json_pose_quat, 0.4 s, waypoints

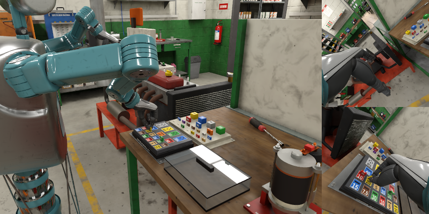R 462 -160 58, 9 -1 -100, 99 -8 9, 0, tips 15 40 124, 16 54 126, 6 44 64. L 442 187 288, 0 0 -100, -100 0 0, 96, tips 15 12 123, 21 -106 124, 4 -106 125. Base. Camera 72 -958 480, 45 82 -36, 87 -49 -2
{"right": {"position": [0.462, -0.160, 0.058], "rotation": [0.034, 0.734, 0.678, 0.032], "gripper": 0.000, "thumb": [0.015, 0.040, 0.124], "index": [0.016, 0.054, 0.126], "middle": [0.006, 0.044, 0.064]}, "left": {"position": [0.442, 0.187, 0.288], "rotation": [0.000, 0.707, -0.707, 0.000], "gripper": 0.096, "thumb": [0.015, 0.012, 0.123], "index": [0.021, -0.106, 0.124], "middle": [0.004, -0.106, 0.125]}, "base": [0.000, 0.000, 0.000]}

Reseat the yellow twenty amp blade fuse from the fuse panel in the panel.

{"right": {"position": [0.459, -0.162, 0.049], "rotation": [0.033, 0.734, 0.678, 0.029], "thumb": [0.022, 0.074, 0.105], "index": [0.024, 0.019, 0.105], "middle": [0.006, 0.045, 0.062]}, "left": {"position": [0.443, 0.187, 0.288]}}
